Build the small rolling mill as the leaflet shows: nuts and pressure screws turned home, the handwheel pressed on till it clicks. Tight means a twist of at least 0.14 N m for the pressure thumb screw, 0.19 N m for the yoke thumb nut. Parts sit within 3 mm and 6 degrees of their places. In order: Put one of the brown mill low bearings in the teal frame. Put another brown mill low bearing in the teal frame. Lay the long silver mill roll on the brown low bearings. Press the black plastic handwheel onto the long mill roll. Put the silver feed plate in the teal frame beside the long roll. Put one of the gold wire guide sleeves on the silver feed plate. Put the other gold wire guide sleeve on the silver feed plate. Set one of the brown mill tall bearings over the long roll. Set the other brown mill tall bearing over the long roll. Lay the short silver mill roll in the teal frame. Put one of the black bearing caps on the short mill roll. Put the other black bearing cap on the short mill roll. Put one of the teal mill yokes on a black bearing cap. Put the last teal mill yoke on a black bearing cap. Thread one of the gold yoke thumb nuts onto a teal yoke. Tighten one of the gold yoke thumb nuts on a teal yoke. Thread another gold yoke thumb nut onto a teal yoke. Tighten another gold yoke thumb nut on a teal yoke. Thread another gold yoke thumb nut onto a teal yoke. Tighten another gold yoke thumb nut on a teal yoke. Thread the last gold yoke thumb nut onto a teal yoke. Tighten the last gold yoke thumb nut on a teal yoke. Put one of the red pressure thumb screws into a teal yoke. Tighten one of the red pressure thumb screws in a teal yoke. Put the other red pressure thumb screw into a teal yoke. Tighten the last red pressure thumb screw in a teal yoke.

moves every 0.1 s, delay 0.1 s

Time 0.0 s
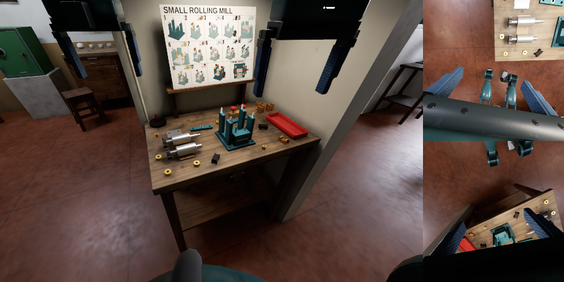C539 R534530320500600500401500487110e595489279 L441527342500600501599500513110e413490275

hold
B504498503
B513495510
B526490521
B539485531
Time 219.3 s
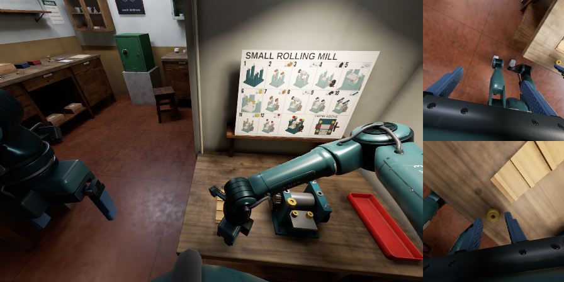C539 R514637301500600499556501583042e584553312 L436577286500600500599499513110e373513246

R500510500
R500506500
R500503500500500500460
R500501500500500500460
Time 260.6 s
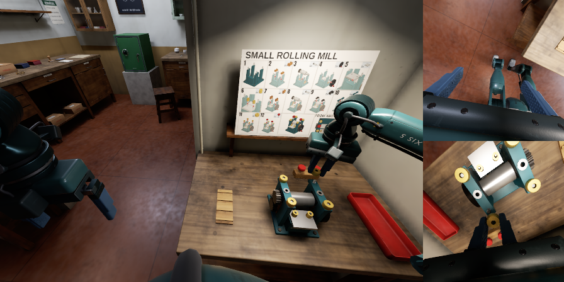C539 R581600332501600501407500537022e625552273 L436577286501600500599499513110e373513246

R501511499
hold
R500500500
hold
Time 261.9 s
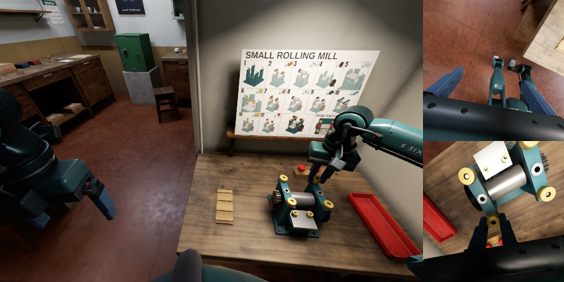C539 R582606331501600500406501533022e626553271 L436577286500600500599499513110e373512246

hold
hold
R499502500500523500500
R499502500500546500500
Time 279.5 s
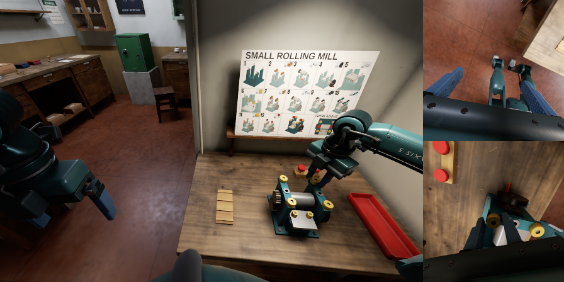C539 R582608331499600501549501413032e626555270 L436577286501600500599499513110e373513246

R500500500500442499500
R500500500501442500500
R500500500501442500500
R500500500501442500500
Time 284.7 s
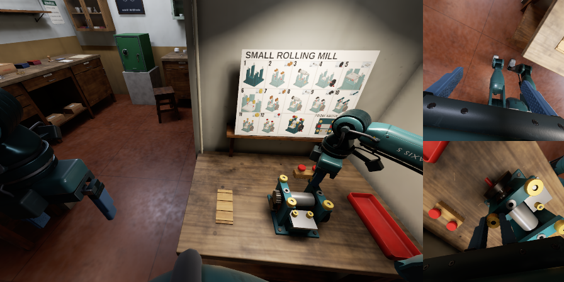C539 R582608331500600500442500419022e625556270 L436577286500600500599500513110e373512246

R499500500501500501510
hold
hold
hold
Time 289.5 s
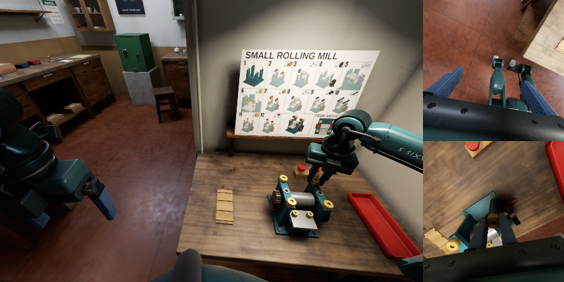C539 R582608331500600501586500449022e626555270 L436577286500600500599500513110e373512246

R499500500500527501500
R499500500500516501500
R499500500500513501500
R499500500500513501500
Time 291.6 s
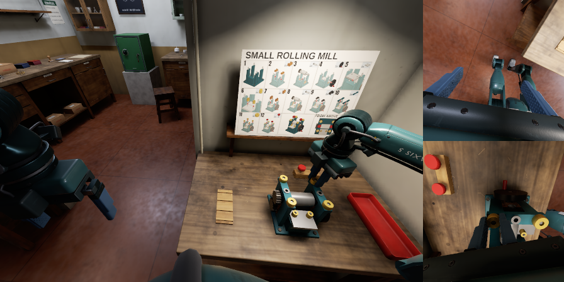C539 R582608331500600501517501402023e626555270 L436577286500600500599499513110e373512246

hold
hold
R500498500500499500500
R501489501500497500500
R502481503500491500513
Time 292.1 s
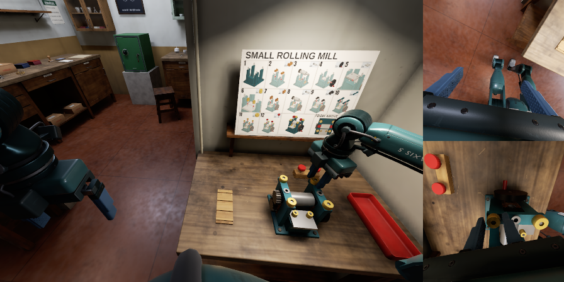C539 R582608331500600500519500402032e626555270 L436577286500600500599499513110e373512246

R508485509500476501500
R513495514499461502500
R515501516498453502500
R514503515498451502500
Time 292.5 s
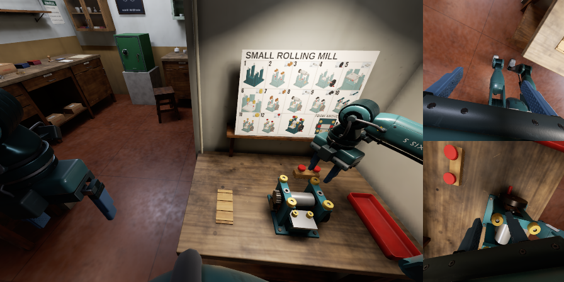C539 R585602335499600500549500413045e625555272 L436577286501600500599499513110e373512246

R513504513498451502500
R512505511498452501500
R511505511498451501500
R512505511498451500500
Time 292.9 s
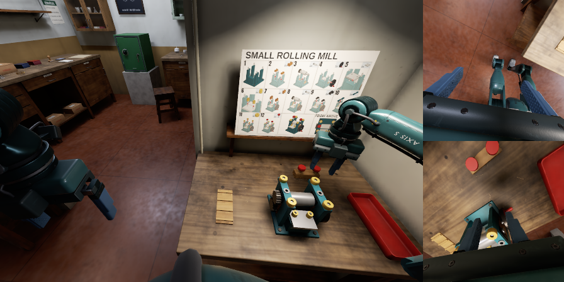C539 R590604340498600494594500465045e623557276 L436577286500600500599499513110e373512246

R512505511498451500500
R511505510498451499500
R511505510498452498500
R511505511498451498500
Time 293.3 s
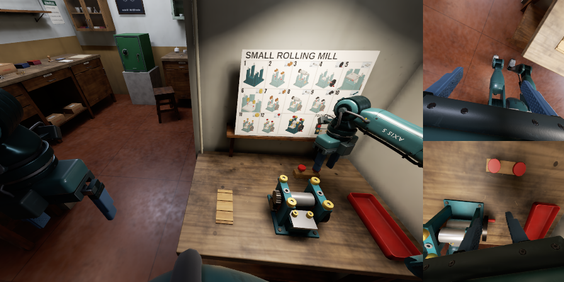C539 R595606345503600491594500534045e620558280 L436577286500600500599499513110e373512246

R511505511498452498500
R512505512498451498500
R512506512499451497500
R511507512500452497500
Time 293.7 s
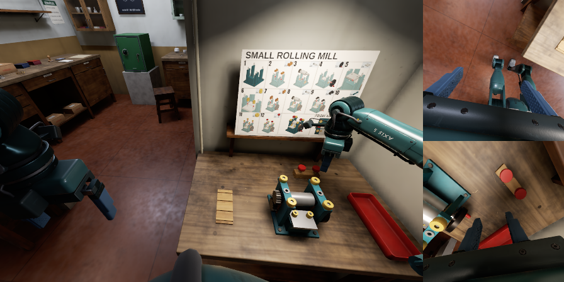C539 R600608350512599493549500587045e618558283 L436577286500600500599499513110e373512246

R511507513500451497500
R511508514500451497500
R511509514501451497500
R511512513501452497500
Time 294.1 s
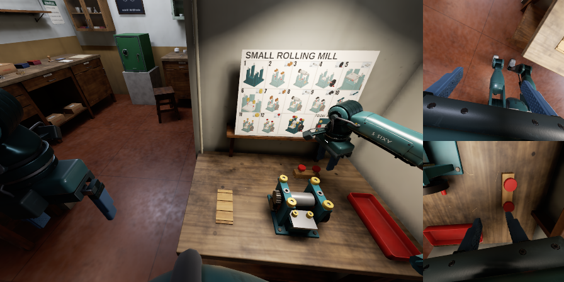C539 R605611355518598504481500598045e619558282 L436577286501600500599499513110e373512246

R509513512501457498500
R506513510501465499500
R504512507502473499500
R502510503501482499500
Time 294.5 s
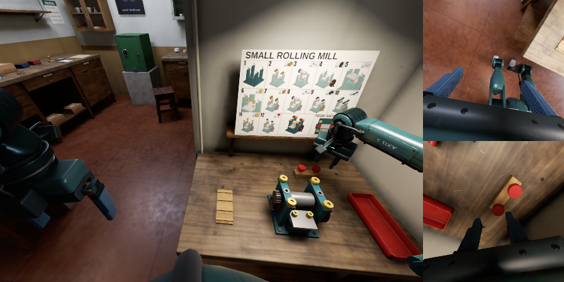C539 R608616360515598516427500569045e620558280 L436577286501600500599499513110e373513246

R501506501501491499500
R500502501500497500500
hold
hold
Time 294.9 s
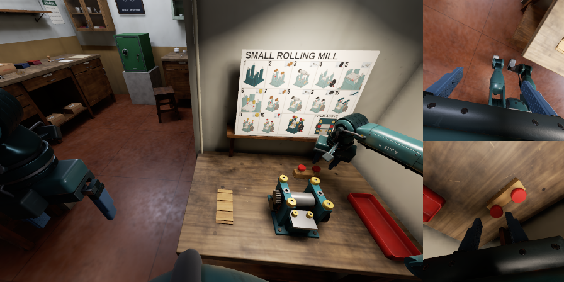C539 R609619361513597519417500555045e621558279 L436577286501600500599499513110e373513246

R499510504e497510504 Le500506498
R499521509
R501525509500501500500
R502520507
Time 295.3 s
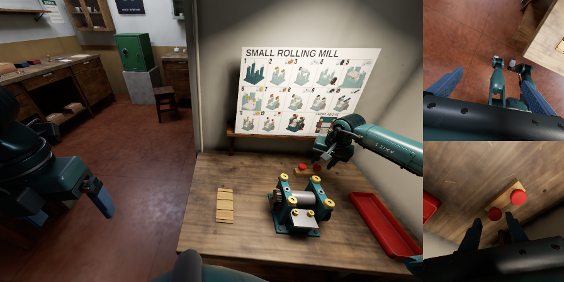C539 R609621363513597519417500555045e620560280 L436575286501600500599499513110e373512246

R502516504
R501511503
R502506502
R501503501
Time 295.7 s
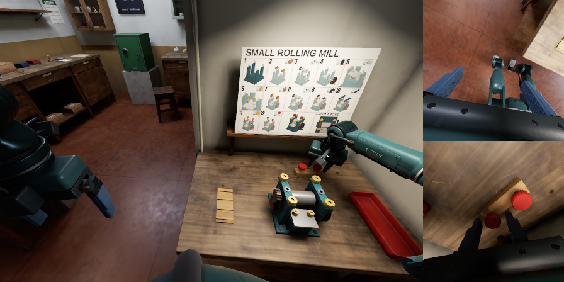C539 R609628365513597519417500556045e617562283 L436575286501600500599499513110e373512245

hold
hold
R500500500500500500460
R500500500500500500460
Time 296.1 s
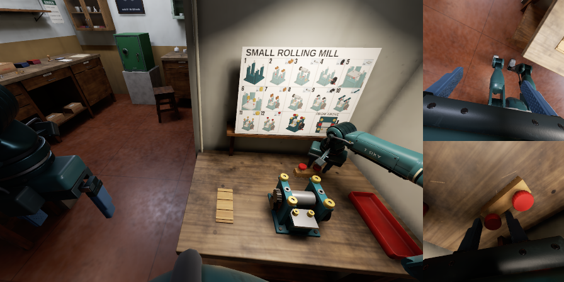C539 R610629366513597519417500556045e617563283 L436575286501600500599499513110e373512246

R500500500500500500460
hold
hold
hold
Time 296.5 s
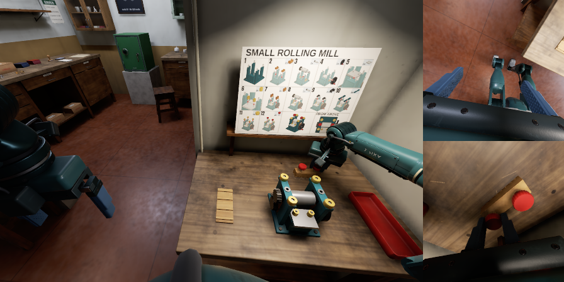C539 R610629365513597519417500556029e617563283 L436575286500600500599499513110e373512246

R500498500
R500488500
R500475500
R499460500500498500500
R498450498500495500500
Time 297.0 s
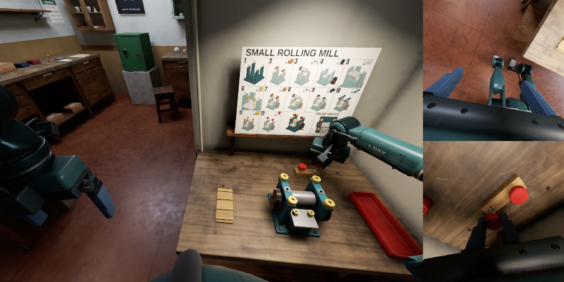C539 R609622365513597519417500556029e618561282 L436575286500600500599499513110e373512245

R494447491500490500500
R489450483500486500500
R483459474499483500500
R480468469499482500500
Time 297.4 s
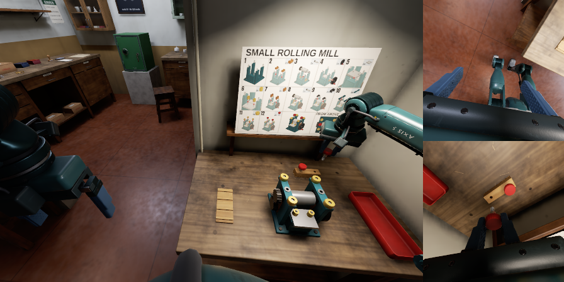C539 R606601361510597521409500542029e622554278 L436575286500600500599499513110e373512246

R478478466499481500500
R476485464500481500500
R475490462500481501500
R474493460499481501500
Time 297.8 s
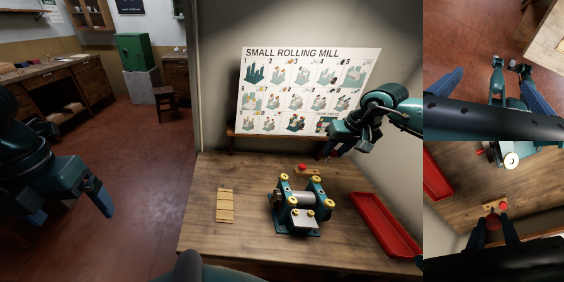C539 R597592346505597523401501516029e627549268 L436575286501600500599499513110e373512245

R472495458499481500500
R471497456499481500500
R474501459499484501500
R478507466499489501500
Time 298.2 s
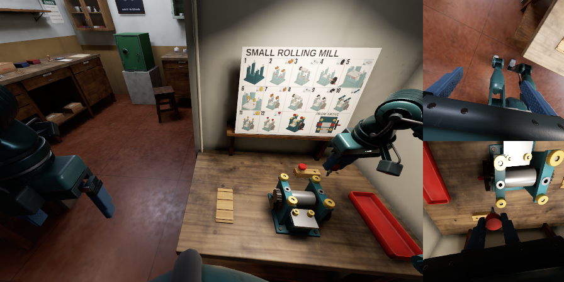C539 R586590328498597523401501489029e631543257 L436575286501600500599499513110e373512246

R486513480499494501500
R494515492500497500500
R499510498500499500500
hold
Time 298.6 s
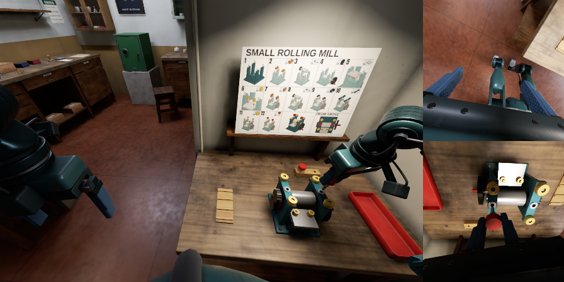C539 R581595321496597522402501481029e632541252 L436575286500600500599499513110e373512245

R500500500
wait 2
R500501500
R500502500
R500503500
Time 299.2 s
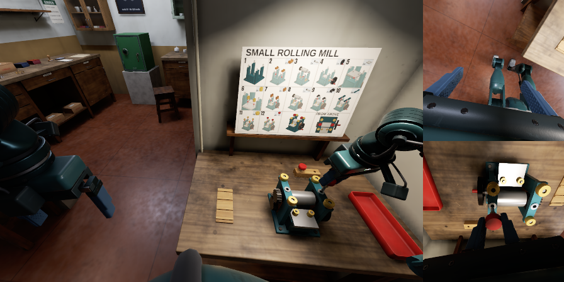C539 R581595321496597522402500481029e632541251 L436575286500600500599499513110e373512246

R500505500
R500506500
R500506500
R500506500
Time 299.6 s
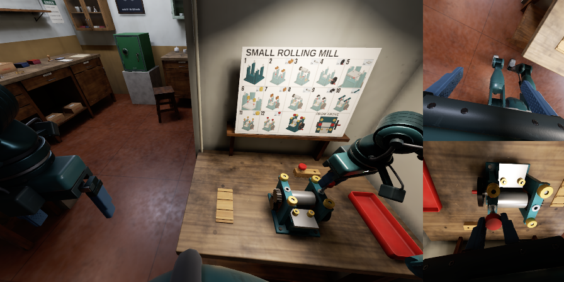C539 R581597321496597522402500481029e632541251 L436575286501600500599499513110e373512245

R500506500
R500506500
R500505500
hold
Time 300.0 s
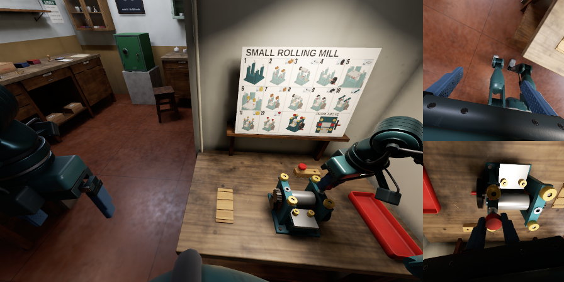C539 R581599321496597522402500481029e632541252 L436575286501600500599499513110e373512245

hold
R500500500
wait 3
R500500500500500500511
hold
hold
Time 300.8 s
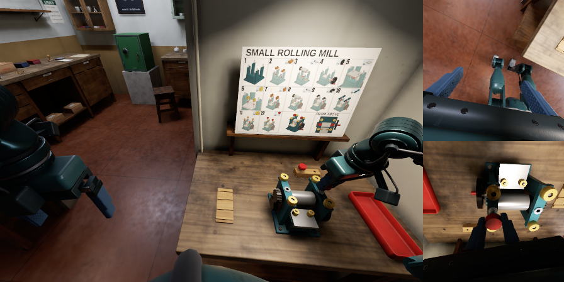C539 R581599321496597523402500481029e632541252 L436575286501600500599499513110e373512246

hold
hold
R500501500496494499500
R500503499490484497500
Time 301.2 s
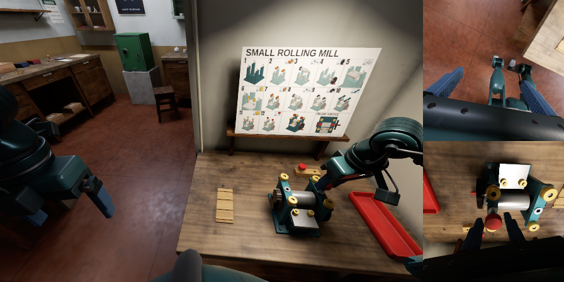C539 R581600321496597522402500480040e632541252 L436575286501600500599499513110e373512246

R500503499486478496500
R500502499485477494461
R500501499489482495500
R500500500
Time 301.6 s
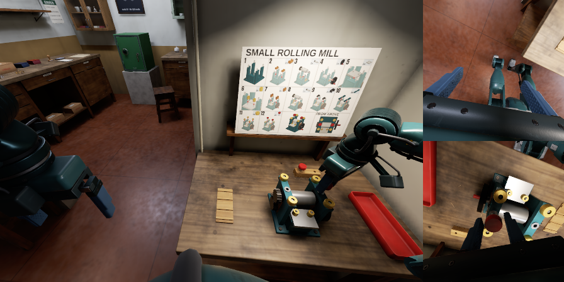C539 R581601321499600502412500452035e630546260 L436575286500600500599500513110e373512245

R501500500499498499500
hold
R500500500500515500500
R500500500500537500500
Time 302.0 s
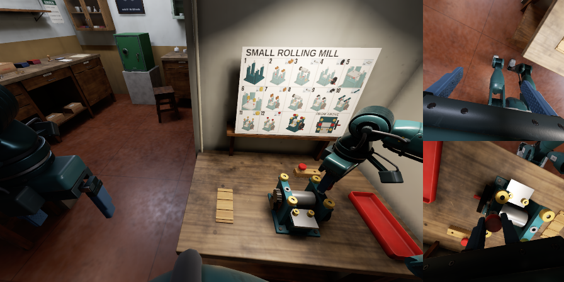C539 R581601321500600500413500450028e629548263 L436575286501600500599499513110e373512245

R500500500500552500500
R500500500499557500500
R500500500499557500500
R500500500500557500500
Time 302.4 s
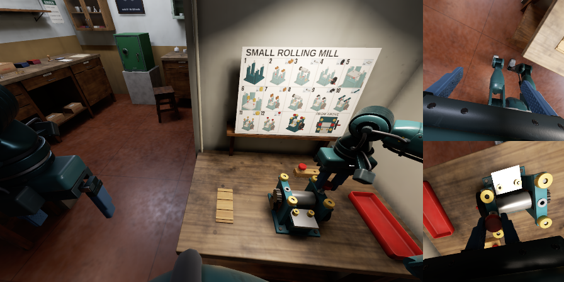C539 R581601321500600500402500521028e629548263 L436575286501600500599499513110e373512246

R500500500500557499500
R500500500499557500500
R500500500500557500500
R500500500500557499500
